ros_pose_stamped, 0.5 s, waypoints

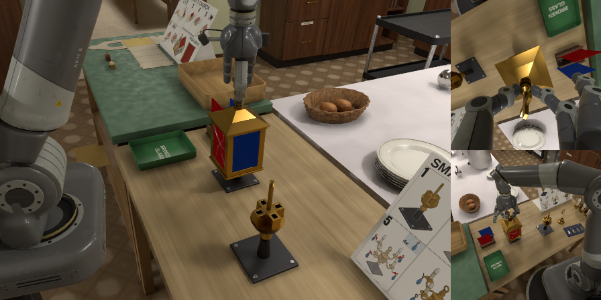R 522 258 1044, 0 0 -100, 27 96 0, 15, tips 0 -21 175, 30 95 177, 0 18 177, -30 95 176. Camera 248 -574 1456, 23 79 -56, 96 -26 2
pose: {position: {x: 0.5221, y: 0.2579, z: 1.0440}, orientation: {x: 0.135, y: 0.991, z: 0.000, w: 0.002}}
gripper: {position: 0.0151}
thumb: {thumb_x: 0.0000, thumb_y: -0.0209, thumb_z: 0.1749}
index: {index_x: 0.0303, index_y: 0.0947, index_z: 0.1765}
middle: {middle_x: 0.0000, middle_y: 0.0175, middle_z: 0.1770}
ring: {ring_x: -0.0303, ring_y: 0.0946, ring_z: 0.1765}

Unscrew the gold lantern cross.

pose: {position: {x: 0.5221, y: 0.2581, z: 1.0453}, orientation: {x: -0.360, y: 0.933, z: 0.000, w: -0.001}}
gripper: {position: 0.0004}
thumb: {thumb_x: 0.0000, thumb_y: 0.0077, thumb_z: 0.1611}
index: {index_x: 0.0303, index_y: 0.0950, index_z: 0.1765}
middle: {middle_x: 0.0000, middle_y: -0.0247, middle_z: 0.1524}
ring: {ring_x: -0.0303, ring_y: 0.0945, ring_z: 0.1765}
